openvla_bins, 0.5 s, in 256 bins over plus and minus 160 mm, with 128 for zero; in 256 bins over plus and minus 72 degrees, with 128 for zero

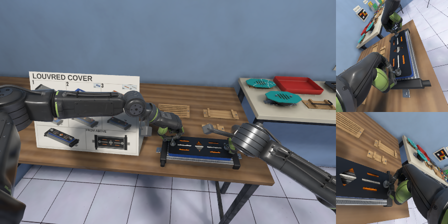R 235 130 580, 7 71 70, 40 -67 63, 0, tips 18 38 106, 20 51 108, 6 45 63, -10 43 56, -22 42 51. L 20 106 609, 9 75 66, -97 23 -12, 0, tips 18 -37 106, 19 -50 107, 6 -44 63, -10 -43 56, -22 -42 51. Base. Camera 527, 0 -76 -64

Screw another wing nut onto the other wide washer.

128 125 126 128 128 128 0 128 128 128 128 128 128 128 128 128 128 128 128 128 128 128 128 125 126 128 128 128 0 128 128 128 128 128 128 128 128 128 128 128 128 128 128 128 128 128 128
